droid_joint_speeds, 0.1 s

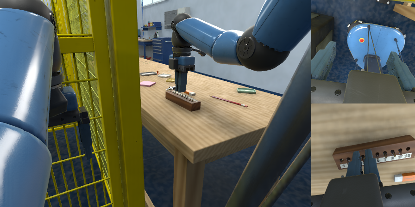R joints 5 25 82 0 -106 -96, 578 -262 73, 0 0 -100, 100 0 0, 9. L joints -9 -11 125 0 -114 8, 348 176 65, 0 0 -100, 0 -100 0, 94. Torso joints 743. Camera 19 154 273, 82 -45 -35, -48 -87 -1

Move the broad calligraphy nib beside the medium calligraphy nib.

[-0.01, 0.05, 0.35, 0.00, -0.40, 0.01, 0.57, 0.00, 0.00, 0.00, 0.00, 0.00, 0.00, 0.00, 0.000]
